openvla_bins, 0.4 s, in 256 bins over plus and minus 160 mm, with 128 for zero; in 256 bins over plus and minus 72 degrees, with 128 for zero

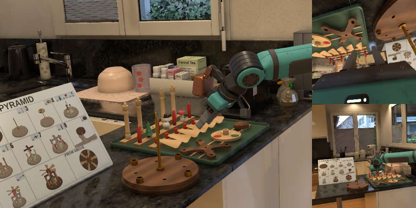R 150 55 1446, -47 68 57, -59 24 -77, 45. Camera 1469, -8 -97 -25

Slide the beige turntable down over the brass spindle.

175 131 197 139 130 142 104
